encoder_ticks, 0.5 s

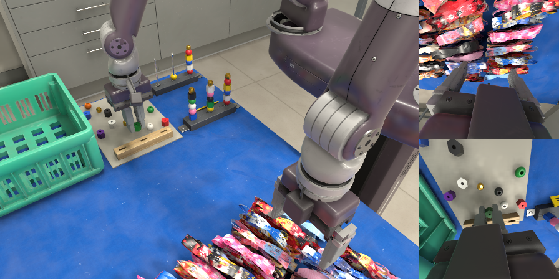R joints 15 38 32 84 1 26 73, 454 -291 38, -1 1 -100, -100 -2 1, 17. L joints -2 17 30 113 0 19 2, 373 179 107, 0 0 -100, 0 -100 0, 94. Torso joints 769. Base. Camera 650 329 566, -41 -61 -68, -83 56 0
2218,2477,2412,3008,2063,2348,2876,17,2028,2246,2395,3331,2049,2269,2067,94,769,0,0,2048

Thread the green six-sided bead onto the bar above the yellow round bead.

2377,2331,2424,3138,2078,2390,2698,0,2028,2247,2394,3330,2048,2269,2068,94,769,0,0,2048
